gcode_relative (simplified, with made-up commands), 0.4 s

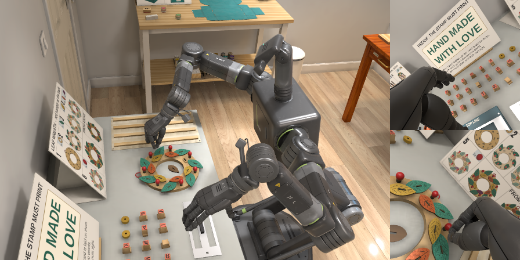R 517 -76 888, 3 0 -100, 95 32 3, 0, tips 13 42 125, 16 52 126, 7 43 71, -10 41 63, -21 39 57. L 424 480 1109, 2 0 -100, -100 0 -2, 96, tips 15 12 123, 21 -106 124, 4 -106 125, -13 -107 122, -28 -104 102. Base. Camera 597 1098 1898, -16 -77 -62, -98 17 3

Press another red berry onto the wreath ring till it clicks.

T1 G91 G1 X-28.1 Y-8.6 Z0.0 A0.0 B0.4 C16.3 S0.4
T1 M100 (thumb) 0.2 1.5 -1.1
T1 M100 (middle) 0.0 0.0 -2.7
T1 M100 (ring) -0.9 -0.1 -2.1
T1 M100 (little) -0.3 1.1 -1.1
